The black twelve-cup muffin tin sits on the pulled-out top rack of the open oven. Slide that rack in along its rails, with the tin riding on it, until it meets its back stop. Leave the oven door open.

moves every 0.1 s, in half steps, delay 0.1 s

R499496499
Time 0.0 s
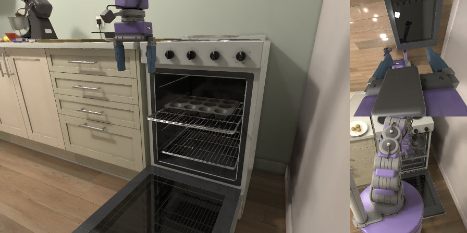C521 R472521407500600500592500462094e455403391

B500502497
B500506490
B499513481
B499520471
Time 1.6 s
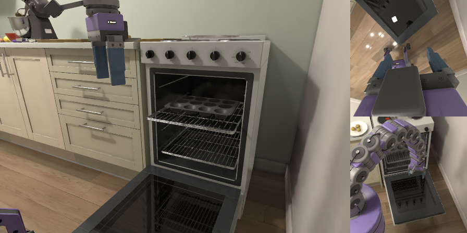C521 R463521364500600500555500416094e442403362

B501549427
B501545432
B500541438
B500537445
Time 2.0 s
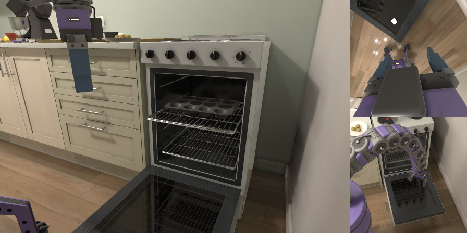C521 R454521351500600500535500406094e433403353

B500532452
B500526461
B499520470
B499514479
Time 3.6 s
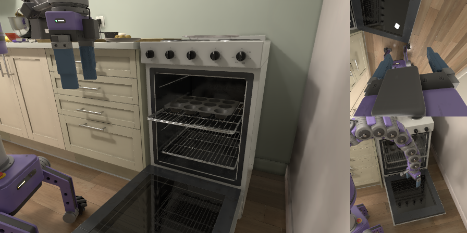C521 R451521360500600500501500400094e430403369

B523546469
B519538474
B514529481
B509519488
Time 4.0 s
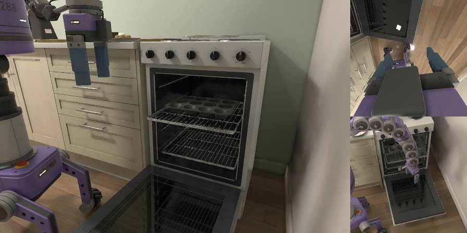C521 R455521368500600500492500400094e435403378

B504509495
hold
hold
R499498498
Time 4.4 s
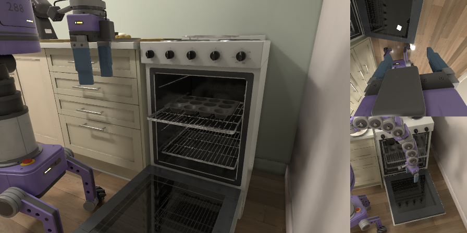C521 R456521369500600500490500400094e436403380

hold
hold
hold
hold
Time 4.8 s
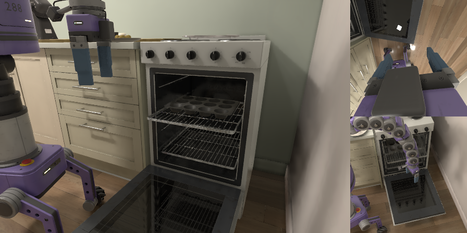C521 R456521369500600500490500400094e436403380

hold
hold
R499502503
R499514503
R498524501e504528500
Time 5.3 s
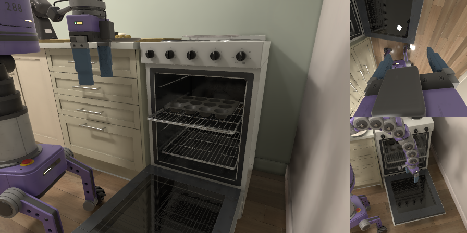C521 R456522369500600500490500400094e437403381

R498534501e500540500
R499538503e502546504
R500538500e503544501
R500538500e507544501
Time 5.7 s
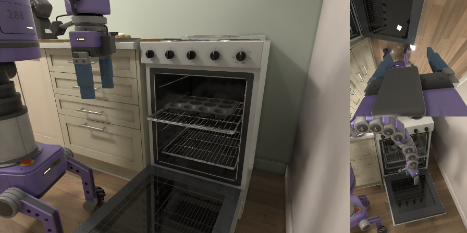C521 R456530369500600500490500400094e436411380

R498542501e505546502
R498540501e504544500
R498540501e503546501
R498542501e504546500
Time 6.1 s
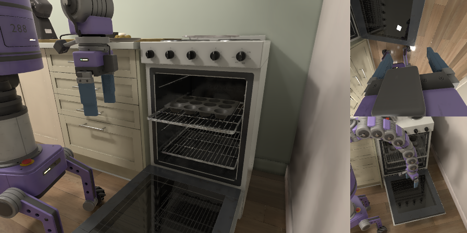C521 R456539369500600500490500400094e436421380

R499544503e505548502
R498540501e504546500
R499538503e503544501
R498542501e503548501
